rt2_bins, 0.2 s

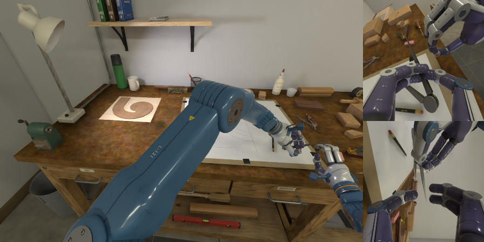R 805 98 1001, 71 71 2, -12 9 99, 20, tips 0 -19 130, 12 18 131, -12 18 130. L 792 148 988, 56 -59 -58, -83 -44 -35, 0, tips 0 7 128, 12 1 127, -12 -7 131. Camera 134 69 1462, 50 64 -58, 78 -62 -2

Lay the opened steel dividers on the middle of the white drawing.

0 115 100 134 127 128 127 215 128 128 128 128 128 128 128 128 128 131 152 124 137 135 145 255 128 128 128 128 128 128 128 128 128
